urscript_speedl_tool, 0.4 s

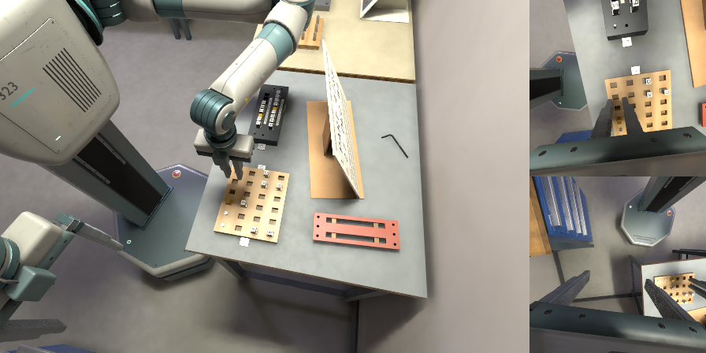R -320 466 48, 0 100 0, 44 0 90, 128. L -121 669 350, 0 100 0, 98 0 -20, 22. Base. Camera 1540, -5 89 45, 100 5 0

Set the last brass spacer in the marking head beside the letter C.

speedl(in_tool([0.000, -0.002, 0.000, 0.00, 0.00, 0.00]), a=5) # right
rq_move(0) # right
speedl(in_tool([-0.095, -0.009, 0.022, 0.00, 0.00, 0.00]), a=5) # left
rq_move(211) # left
set_base([0.000, 0.000, 0.000])
